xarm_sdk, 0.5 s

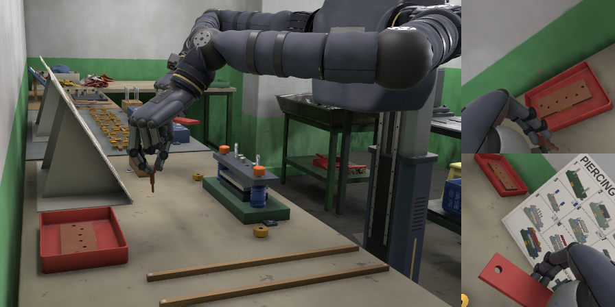R 465 -213 152, 0 0 -100, 95 32 0, 30, tips 15 24 124, 24 69 125, 7 69 125, -10 42 56, -22 42 51. L 648 151 136, -1 0 -100, -100 -9 1, 4, tips 15 -36 124, 25 -54 126, 6 -56 125, -10 -43 56, -22 -42 51. Base. Camera 917 945 352, -46 -86 -23, -89 46 3
right.set_servo_cartesian([465.1, -213.3, 152.2, 179.8, -0.2, 108.7])
right.set_gripper_position(265)
right.move_thumb(15.1, 24.4, 124.1)
right.move_index(23.5, 69.2, 125.1)
right.move_middle(6.6, 69.3, 125.4)
right.move_ring(-10.0, 42.2, 56.1)
right.move_little(-21.9, 42.1, 50.7)
left.set_servo_cartesian([648.4, 151.1, 136.2, 179.3, 0.0, -85.1])
left.set_gripper_position(39)
left.move_thumb(14.7, -35.5, 124.3)
left.move_index(25.1, -54.2, 126.1)
left.move_middle(6.4, -55.7, 125.1)
left.move_ring(-10.0, -43.4, 55.5)
left.move_little(-21.9, -41.8, 50.6)
base.move(0.0, 0.0, 0.0)

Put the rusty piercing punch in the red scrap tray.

right.set_servo_cartesian([465.3, -213.4, 153.0, 179.8, -0.3, 108.8])
right.set_gripper_position(132)
right.move_thumb(18.1, 55.4, 112.3)
right.move_index(21.6, 51.5, 119.9)
right.move_middle(5.7, 52.2, 118.9)
right.move_ring(-10.4, 41.7, 56.8)
right.move_little(-21.5, 42.2, 50.5)
left.set_servo_cartesian([737.5, 186.1, 102.8, 179.7, -0.1, -81.2])
left.set_gripper_position(0)
left.move_thumb(17.4, -50.1, 119.3)
left.move_index(22.4, -45.3, 122.9)
left.move_middle(5.7, -50.0, 122.4)
left.move_ring(-10.2, -43.6, 55.3)
left.move_little(-21.2, -41.0, 51.2)
base.move(0.1, 0.0, 0.0)
